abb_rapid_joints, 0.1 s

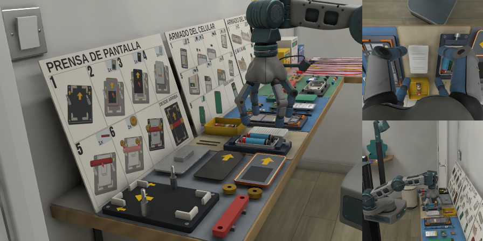R joints 108 -125 57 33 -70 90 19, 443 49 62, 0 0 -100, 37 93 0, 104, tips 0 -62 158, 61 0 158, 0 61 157, -61 0 158. Torso joints 516. Camera -220 836 379, 76 -58 -30, -62 -78 -8
MoveAbsJ [108.3,-125.2,57.1,33.0,-70.4,89.9,18.8], vmax, fine, tool0;
g_MoveTo 103.8;
Set_thumb [0.0,-61.8,157.8];
Set_index [61.1,0.0,157.5];
Set_middle [0.0,61.0,157.5];
Set_ring [-60.8,0.0,157.7];
Set_torso [515.8];

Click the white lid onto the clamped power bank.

MoveAbsJ [109.2,-124.5,59.1,31.0,-71.4,90.0,18.2], vmax, fine, tool0;
g_MoveTo 105.0;
Set_thumb [0.0,-62.3,157.8];
Set_index [61.9,0.0,157.5];
Set_middle [0.0,61.8,157.5];
Set_ring [-61.6,0.0,157.7];
